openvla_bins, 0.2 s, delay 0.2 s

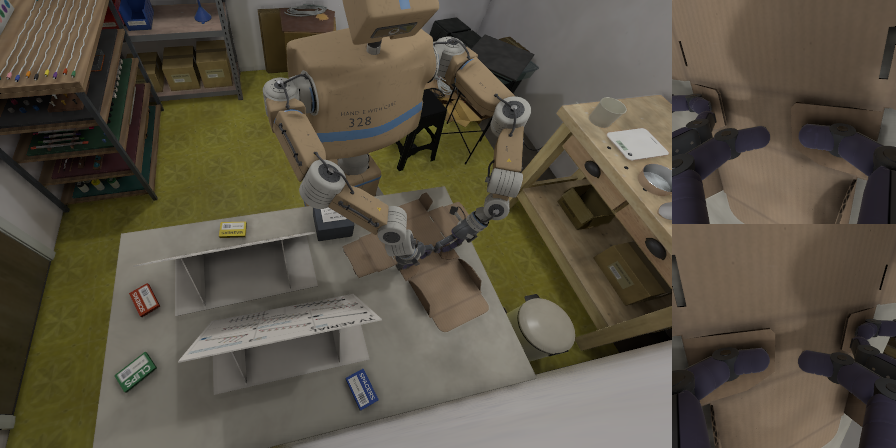R 265 117 1061, 42 29 86, 81 -54 -21, 20, tips 0 -19 130, 0 18 130. L 340 91 1082, -51 61 61, 76 -2 65, 20, tips 0 19 130, 0 -18 131. Base. Camera 973, 6 -52 -85

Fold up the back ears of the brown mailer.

124 121 113 128 128 128 40 128 128 128 128 128 128 133 118 115 128 128 128 39 128 127 128 128 128 128 128 128 128
